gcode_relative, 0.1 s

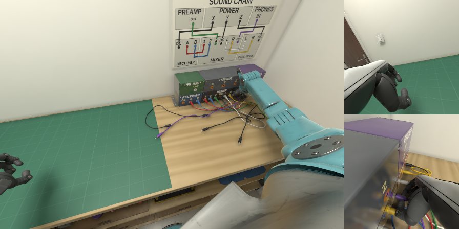R 477 -727 17, 55 5 -83, -40 -86 -32, 3, tips 15 36 105, 18 64 108, 7 44 65. L 525 242 119, 38 -28 -88, -90 -32 -29, 12, tips 17 -28 107, 17 -66 108, 6 -44 74. Base. Head -33 45. Camera 150 -44 509, 59 -39 -71, -55 -84 0

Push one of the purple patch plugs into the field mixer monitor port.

T1 G91 G1 X0.0 Y0.0 Z0.0 A0.0 B0.0 C0.0 S0.0
T1 M100 (index) 0.0 -1.1 0.0
T2 G91 G1 X0.0 Y0.0 Z0.0 A0.0 B0.0 C0.0 S11.7
